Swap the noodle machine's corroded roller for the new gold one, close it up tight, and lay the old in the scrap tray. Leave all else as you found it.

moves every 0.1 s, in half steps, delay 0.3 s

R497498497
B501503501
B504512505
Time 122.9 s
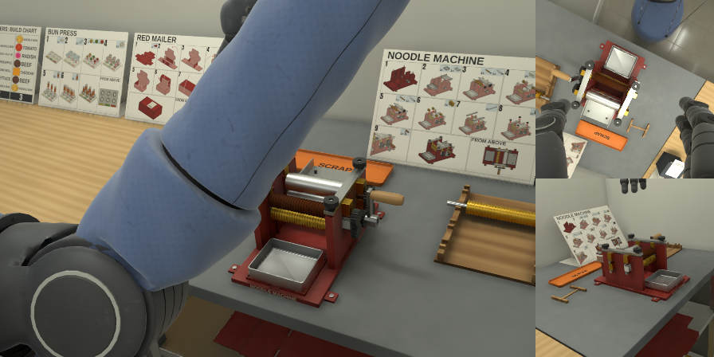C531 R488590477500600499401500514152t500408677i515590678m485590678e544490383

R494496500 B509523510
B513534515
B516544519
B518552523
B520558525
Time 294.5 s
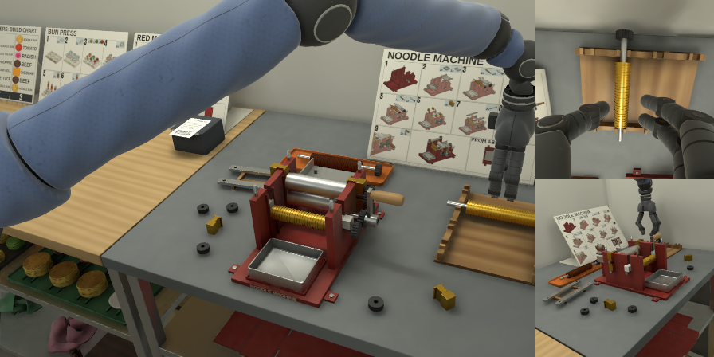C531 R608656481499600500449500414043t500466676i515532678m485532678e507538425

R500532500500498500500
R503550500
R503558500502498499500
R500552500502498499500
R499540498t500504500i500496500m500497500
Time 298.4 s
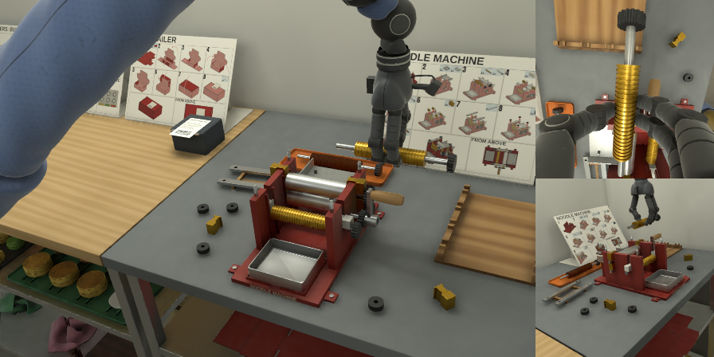C531 R545629480501600500451501413025t500477675i515524677m485524677e490497391

R370504495500498503500
R382518494
R413536496
R444548498
R473546500
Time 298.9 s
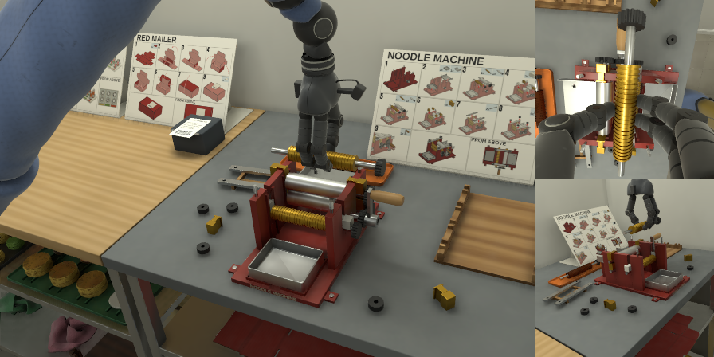C531 R512628478501600500452501413025t500477675i515524677m485524677e485491381

R489532498
R496512498
hold
hold
R498494497
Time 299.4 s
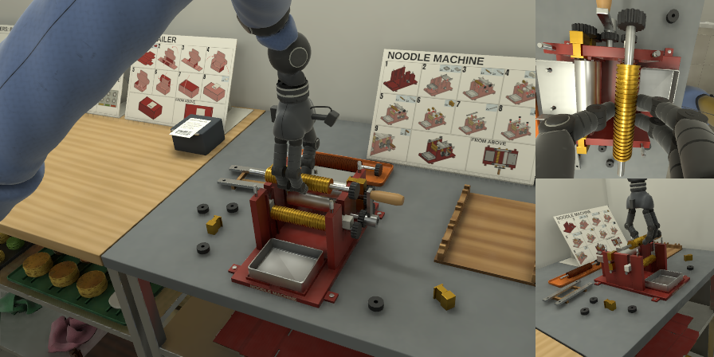C531 R502640478500600500452500412025t500477675i515524677m485524677e490496382

hold
hold
R499498498
R500498497
hold
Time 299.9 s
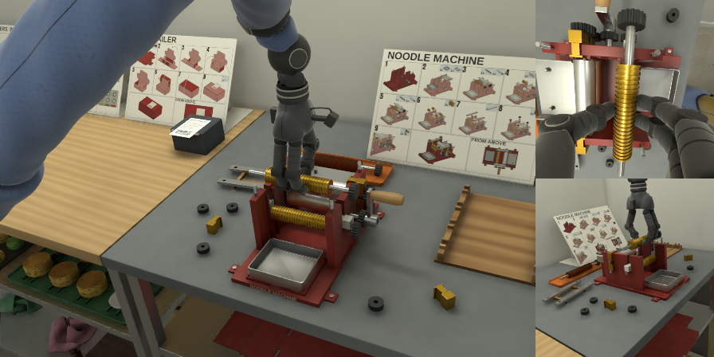C531 R502640478500600500452500412025t500477675i515524677m485524677e490496382

hold
hold
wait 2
R499512496
R499528496
R499530496
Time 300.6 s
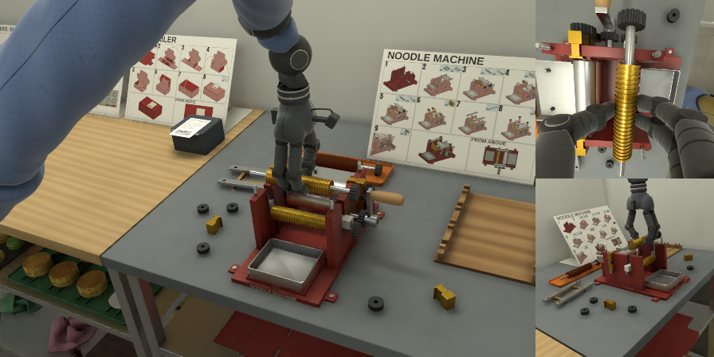C531 R502640478500600500452500412025t500477675i515524677m485524677e490496382

R500520497500502500500
R498512497
R496510498
hold
hold
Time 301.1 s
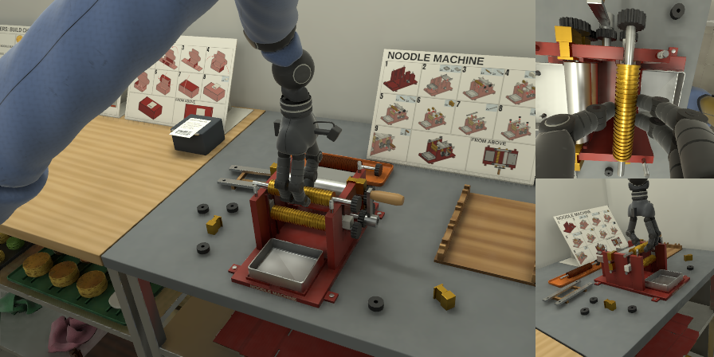C531 R503647477500600500451500413025t500477675i515524677m485524677e493500384

hold
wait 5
R498508497
R498522497
R498528497
R496526498t500521492i500481493m500482494
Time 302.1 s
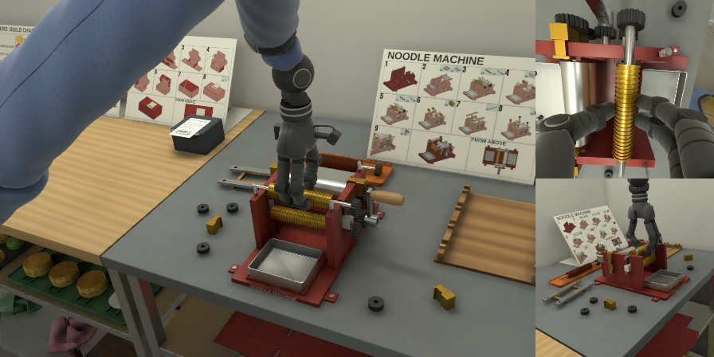C531 R503649477500600500451500413025t500477675i515524677m485524677e494501385

R496514498t500507498i500493498m500494498
Rt500499500i500501500m500501500
Rt500498500i500502500m500502500
Rt500497500i500503500m500503500
Rt500497500i500504500m500504500
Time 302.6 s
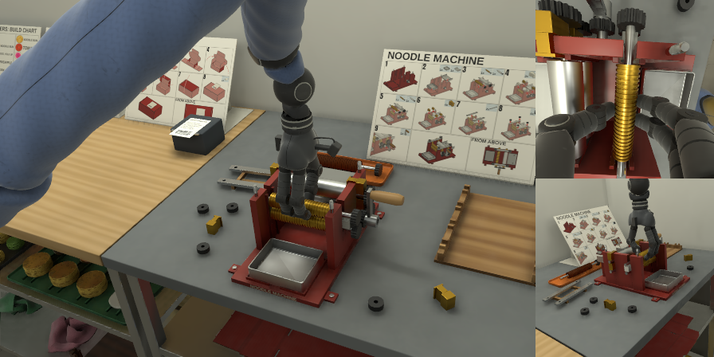C531 R503655477500600500451500413025t500476675i515524677m485524677e497505387

Rt500494500i500505500m500505500
Rt500495501
Ri500503501m500503501
hold
Rt500499500i500501500
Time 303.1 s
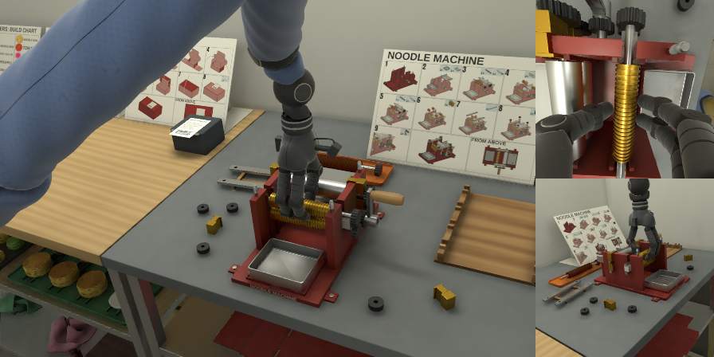C531 R503655477500600500451500413033t500472676i515528678m485528677e497505387

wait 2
R498472497
R499444496500498500500t500498500i500503500m500502500
R507416490502492499500
R519404479500486500500
R547410459500480500500
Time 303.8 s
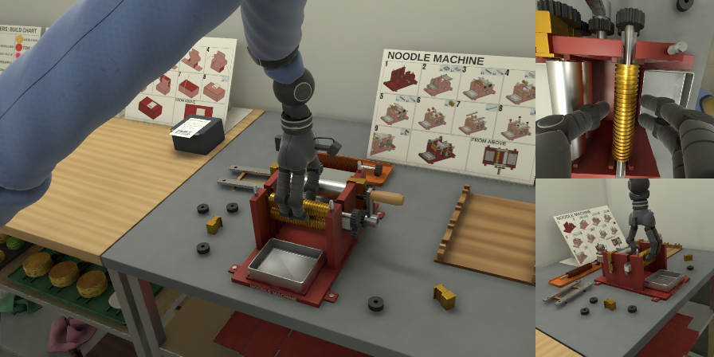C531 R503654477500600500451500413042t500467676i515531678m485532678e496504386

R573432437500476500500
R591458425500476500500
R596478418500476500500
R595496417498476501500e489490481
R595508417499474498500
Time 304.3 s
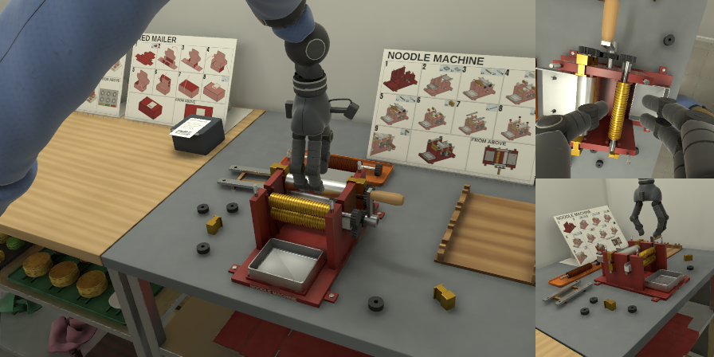C531 R510634471500600500462500408046t500465676i515534678m485534678e486491374

R594522418499474498500
R592532419499476498500
R587548423500476497500
R582562429500476497500
R569578438500476497500
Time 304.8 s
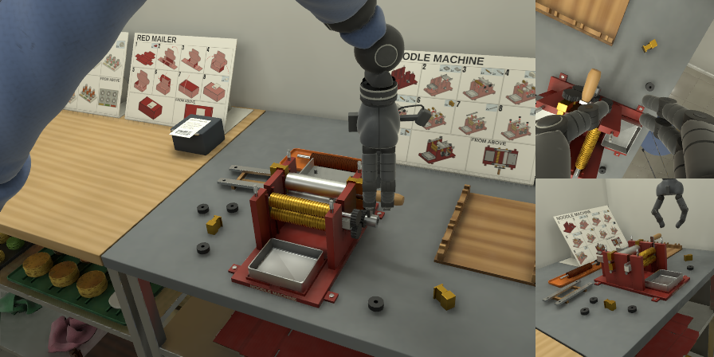C531 R536632450499600500484500401046t500465676i515534678m485534678e482489367

R554588451498478497500
R532586469498480497500
R516576484500484497500
R503556493
R496536498500498497500
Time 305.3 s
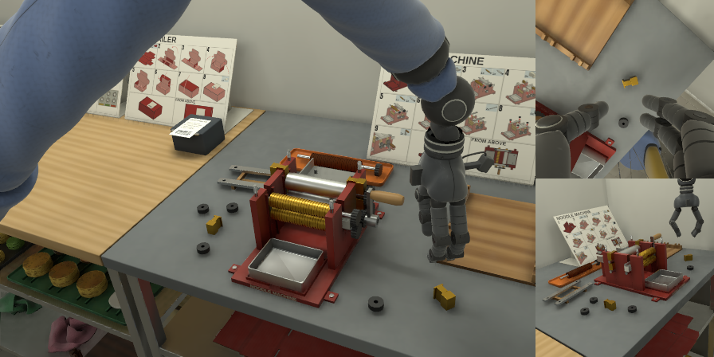C531 R559651431499600500508500400046t500465676i515534678m485534678e490498369

R497514500
hold
R497498500
hold
hold
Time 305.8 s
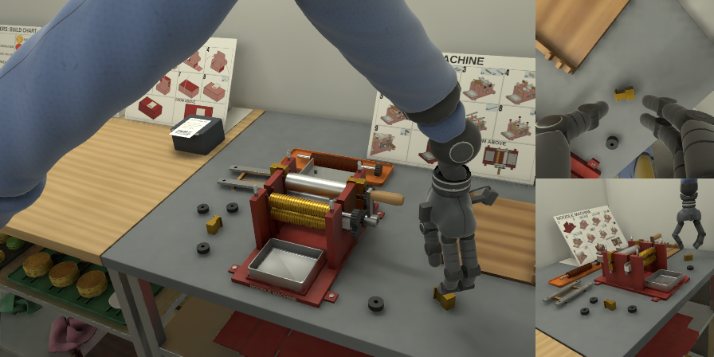C531 R561665429500600500516500401046t500465676i515534678m485534678e496504371

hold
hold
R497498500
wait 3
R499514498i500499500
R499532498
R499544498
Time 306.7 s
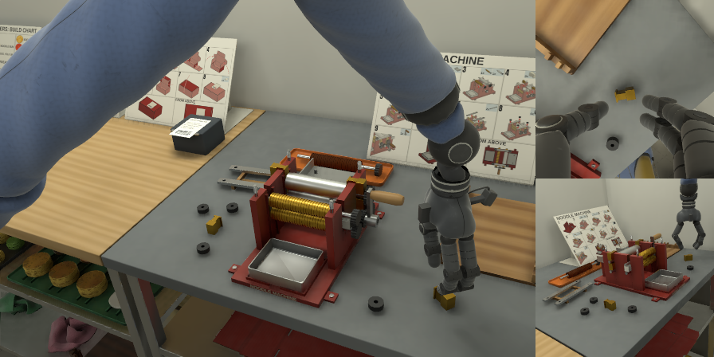C531 R561665429500600500516500401046t500465676i515534678m485534678e496505371

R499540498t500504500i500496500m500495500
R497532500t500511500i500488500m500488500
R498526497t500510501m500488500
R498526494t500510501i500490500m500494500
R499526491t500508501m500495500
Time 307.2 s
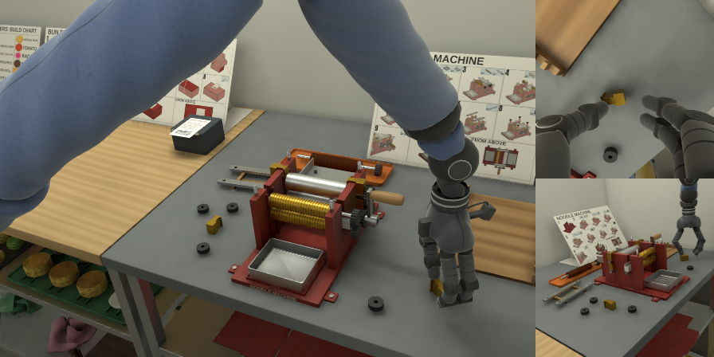C531 R561673429500600500516500401044t500466676i515533678m485533678e499510373

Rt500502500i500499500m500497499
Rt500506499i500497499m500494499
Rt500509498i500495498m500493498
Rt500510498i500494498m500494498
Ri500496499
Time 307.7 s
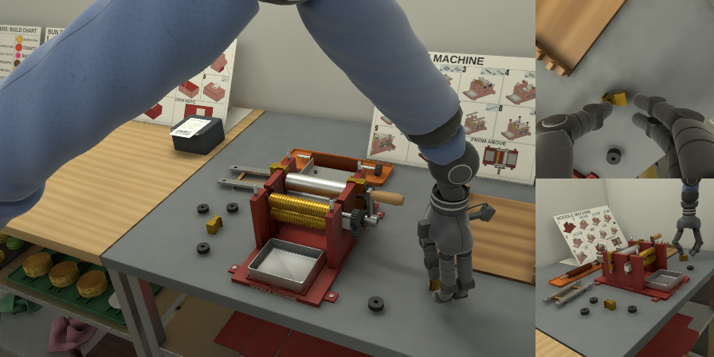C531 R561673430500600504516504401027t500471676i515521678m485521678e500511371

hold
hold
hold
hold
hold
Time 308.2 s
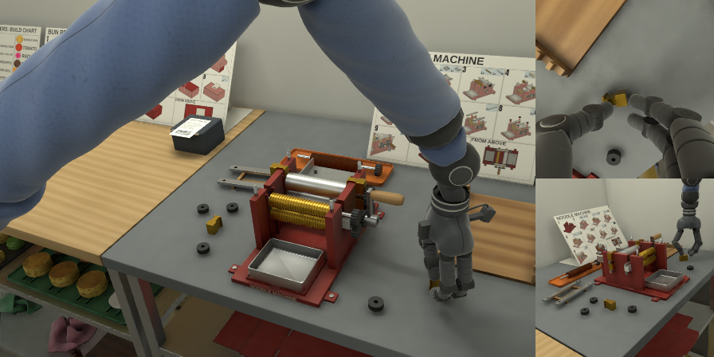C531 R561674430500600504516504401019t500473674i515515676m485514676e500511370

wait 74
R497510490t500506500i500501500m500501500
R497496490t500502501i500506501m500506501
R497482492t500496502i500512502m500512502e499498513
R496466498i500512502m500512502
R494456512t500489501i500514501m500515501
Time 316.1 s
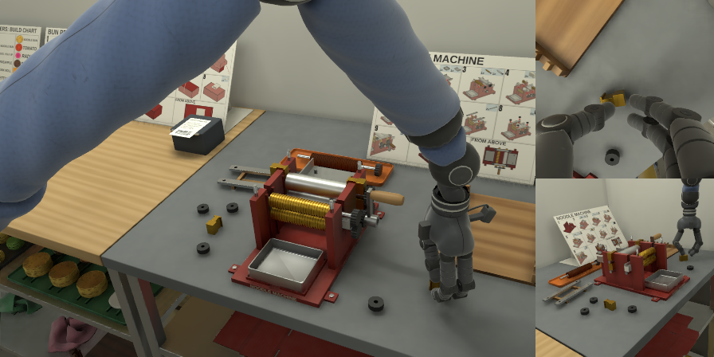C531 R561674429500600503516503401016t500476674i515515676m485515676e500511371

R492458523t500492501
R494472526
R498486524
R499494513
hold
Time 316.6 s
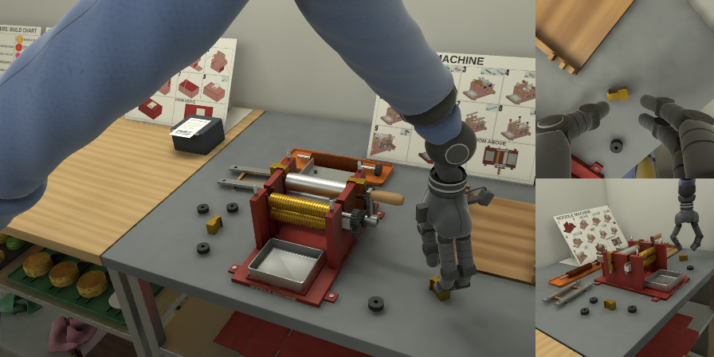C531 R561666432500600500516500401044t500466676i515532678m485533678e497506372

R498496497
hold
hold
hold
R497516500m500499500
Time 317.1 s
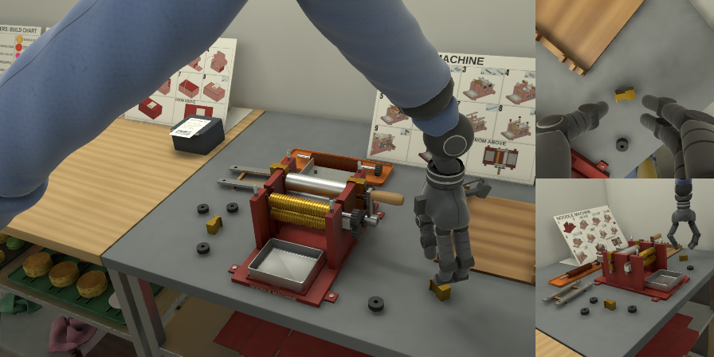C531 R561665435500600500516500401046t500465677i515534678m485534678e497506374

R497534500
R500544500
R500542500t500504500i500496500m500497500
R499534498t500512500i500488500m500489500
R496524498t500512500i500488500m500489500
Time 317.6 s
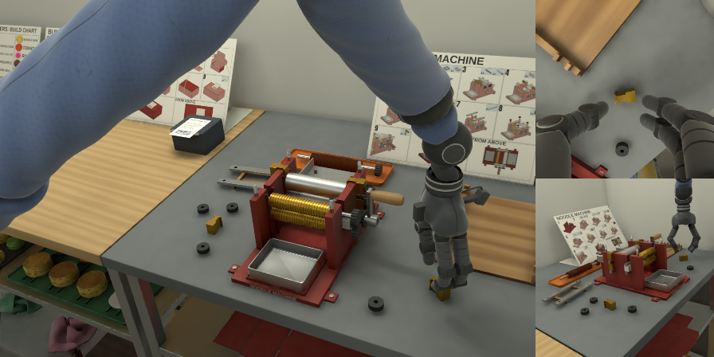C531 R560669435500600500516500401046t500465677i515534678m485534678e498508374

R496510498t500503500i500498500m500497500
Rt500501499i500498499
R498500497t500505498i500495498m500500499
Rt500508497i500493498m500497499
hold
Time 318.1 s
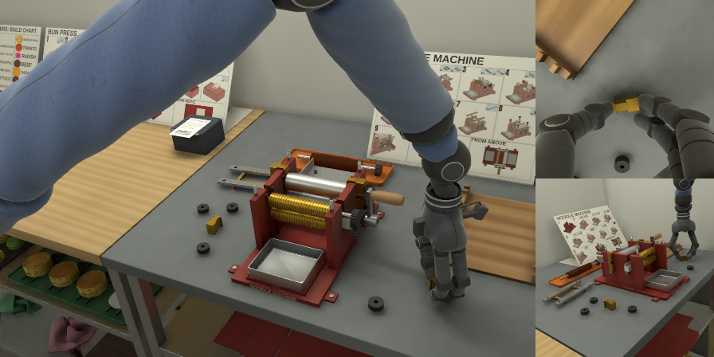C531 R561677435500600500516500401032t500472677i515528679m485525678e502513376

Rt500508498i500492498m500495499
Rt500508498i500491498
hold
R499484498
R497460500
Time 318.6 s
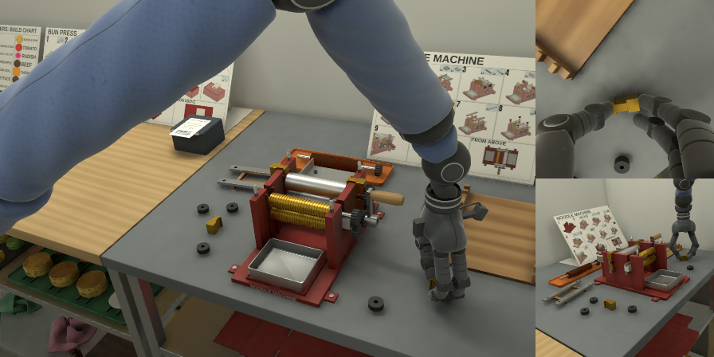C531 R561677435500600500516500401028t500474676i515528678m485522677e502513376

R496426501t500508498i500489497m500499500
R491394501e471454487
R487376507500498500500
R479372512500496500500
R469376522501486502500
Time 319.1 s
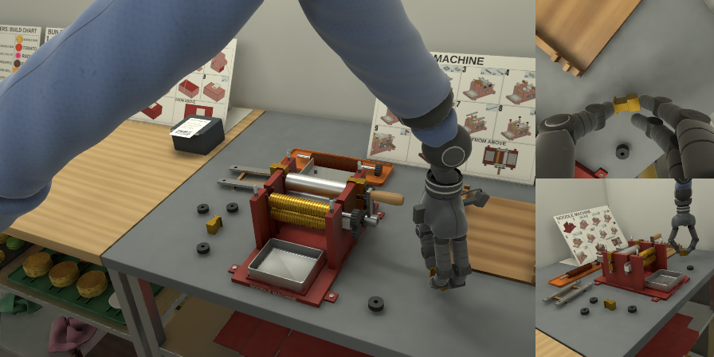C531 R560667435500600500516500401027t500475676i515528679m485520676e498508375

R461380531500474503500
R446392541498464501500
R428408554498462501500e459458512
R415430563501462502500e495500479
R405456571501462502500e534540458
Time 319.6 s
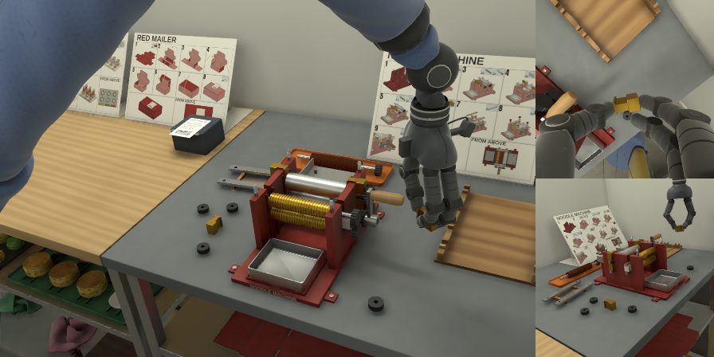C531 R553635441500600500529500404026t500475676i515528679m485520676e484489372

R404488572500462503500e558566468
R407516572500464503500e553556506
R420540560500468503500e539538531
R443552541500474500500
R468552521501482502500
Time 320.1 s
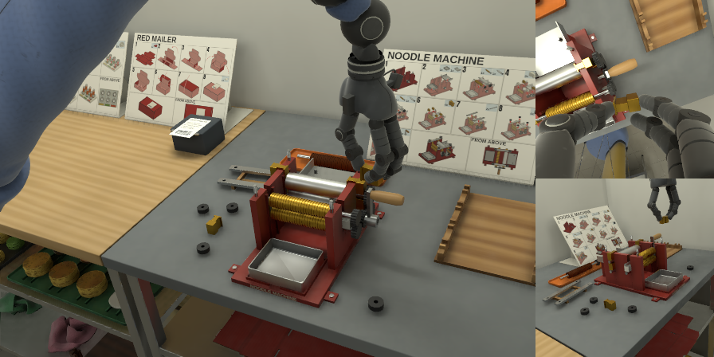C531 R530624458500600500560500420026t500475676i515528679m485520676e482489366

R486542505501492502500
R498524497
R498508497
hold
hold
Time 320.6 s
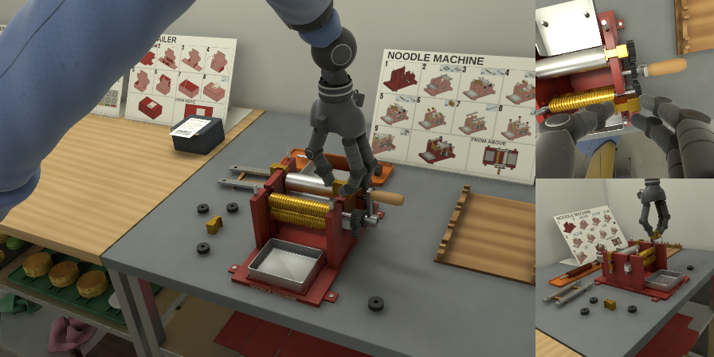C531 R520637466500600499572500431026t500475676i515528679m485520676e489496372

hold
hold
hold
hold
hold
hold
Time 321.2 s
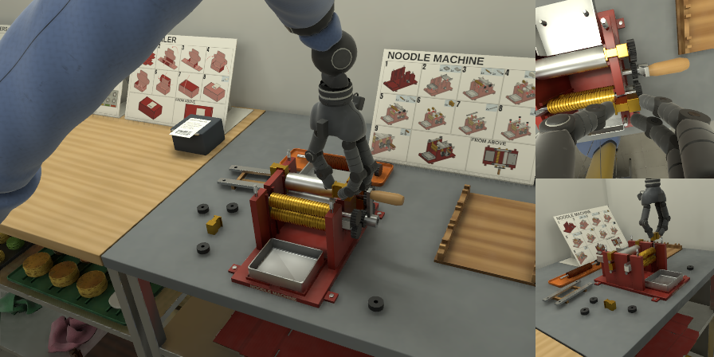C531 R520637466500600500572500431026t500475676i515528679m485520676e490497372

R498494497
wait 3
R496508498
R496518501
R496520501
R497514500
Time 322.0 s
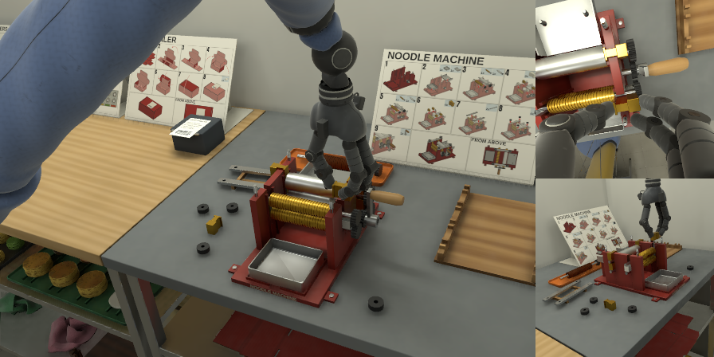C531 R520637466500600500572500431026t500475676i515528679m485520676e490497372

R498506497
R498500497
hold
hold
R498506497
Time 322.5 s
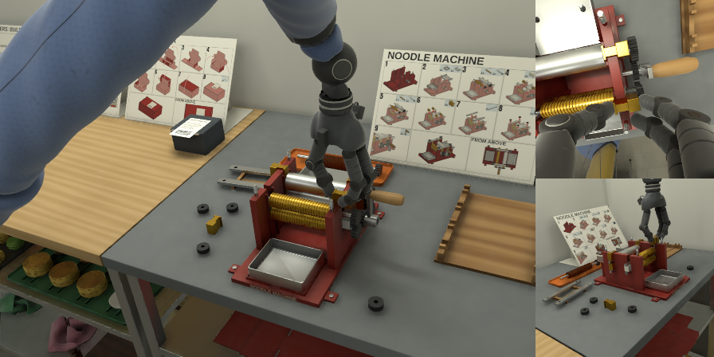C531 R520642466500600500572500431026t500475676i515528679m485520676e492499373

R498516497
R499518498
R499514498t500505499i500491498
R498506497t500502499i500497499
R498500497t500499500i500501500m500501500
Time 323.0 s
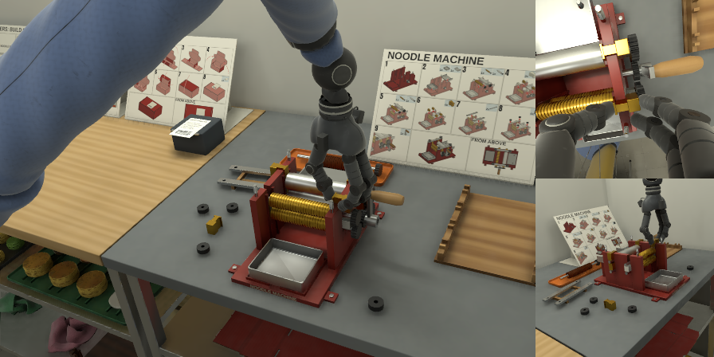C531 R520645466500600500572500431026t500475676i515528679m485520676e493500374

Rt500498500i500503500m500502500
Rt500497500i500504500m500504500
Rt500496500i500505500m500505500
Rt500494500i500503500m500509501
Ri500501500m500509502
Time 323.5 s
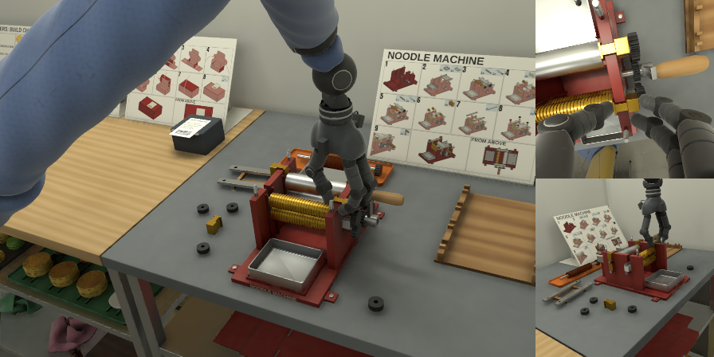C531 R520647466500600500572500431030t500472677i515530679m485521676e494502374

hold
hold
Rm500502500
hold
hold
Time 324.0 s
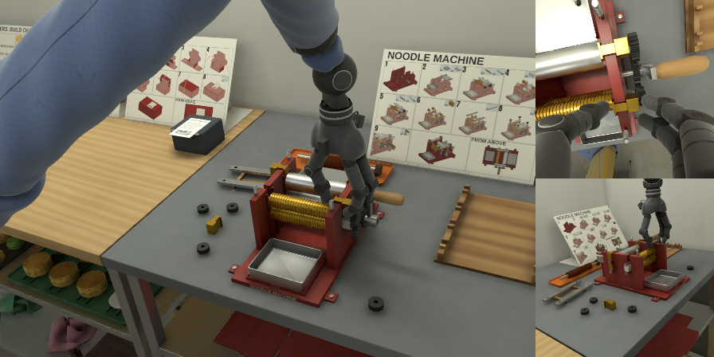C531 R520647466500600500572500431044t500466677i515534679m485532678e494502374

R499472498
R493448500500504500500t500499500i500501499m500502500
R469432512500518500500
R443436526500536500500
R414450545500548500500t500499500
R396464555500554500500
R387478559500556503500
